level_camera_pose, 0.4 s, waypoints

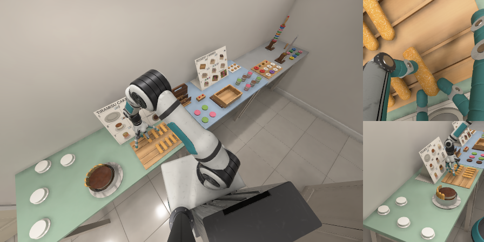R -264 820 394, 14 98 -17, -69 21 69, 40, tips 0 -26 145, 96 -31 142, 19 22 145, -19 22 145, -95 -31 142. Base. Camera 888, 0 84 54, 100 0 0
R434705348514598483431521569040t500500500i500500500m500500500r500500500l500500500 B500500500

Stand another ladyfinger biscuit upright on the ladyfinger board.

R429702341475596515424471558036i498501501m496499499r503500499l501500500
